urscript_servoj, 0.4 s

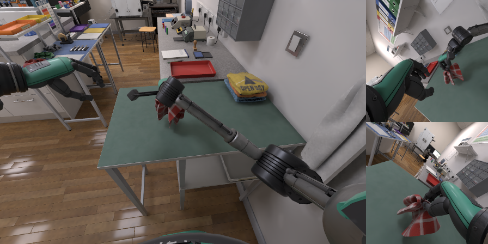R joints 43 13 -48 98 -3 -78 50, 578 -10 1050, 34 -1 -94, 94 0 34, 0, tips 17 45 122, 21 59 126, 3 58 125, -13 52 122, -28 54 109. L joints 20 43 3 118 84 -66 -24, 478 190 1181, 34 -40 -85, -54 66 -53, 33, tips 14 -23 124, 21 -71 125, 4 -71 125, -13 -72 122, -27 -74 109. Torso joints 365. Base. Head -8 45. Camera 92 -11 1423, 68 -10 -72, -14 -99 0
servoj([0.7419, 0.2264, -0.8360, 1.7109, -0.0601, -1.3668, 0.8667]) # right
rq_move(255) # right
set_thumb([0.017, 0.045, 0.122]) # right
set_index([0.021, 0.059, 0.126]) # right
set_middle([0.003, 0.058, 0.125]) # right
set_ring([-0.013, 0.052, 0.122]) # right
set_little([-0.028, 0.054, 0.109]) # right
servoj([0.3498, 0.7502, 0.0556, 2.0603, 1.4636, -1.1601, -0.4212]) # left
rq_move(167) # left
set_thumb([0.014, -0.023, 0.124]) # left
set_index([0.021, -0.071, 0.125]) # left
set_middle([0.004, -0.071, 0.125]) # left
set_ring([-0.013, -0.072, 0.122]) # left
set_little([-0.027, -0.074, 0.109]) # left
set_torso([0.365])
set_base([0.000, 0.000, 0.0000])
set_head([-0.1398, 0.7849])

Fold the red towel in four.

set_thumb([0.019, 0.064, 0.113]) # right
set_index([0.020, 0.043, 0.120]) # right
set_middle([0.004, 0.049, 0.121]) # right
rq_move(166) # left
set_thumb([0.015, -0.023, 0.124]) # left
